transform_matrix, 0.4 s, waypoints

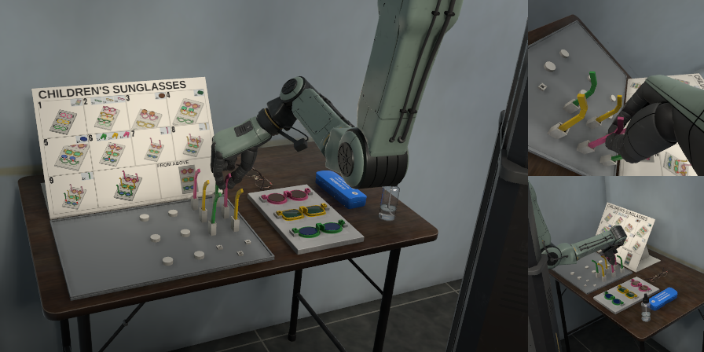R 472 -279 98, 23 -15 -96, 80 59 10, 0, tips 19 48 147, 22 65 149, 8 52 78, -13 50 70. Base. Camera 8 897 722, 27 -86 -43, -94 -33 6
matrix: -0.549 0.803 0.232 0.472 0.796 0.587 -0.147 -0.279 -0.254 0.104 -0.962 0.098; gripper: 0.000; thumb: 0.019 0.048 0.147; index: 0.022 0.065 0.149; middle: 0.008 0.052 0.078; ring: -0.013 0.050 0.070
base: 0.000 0.000 0.000

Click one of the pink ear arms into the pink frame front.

matrix: -0.542 0.808 0.231 0.471 0.801 0.580 -0.150 -0.282 -0.255 0.103 -0.961 0.134; thumb: 0.024 0.076 0.135; index: 0.028 0.038 0.136; middle: 0.008 0.053 0.076; ring: -0.013 0.051 0.068
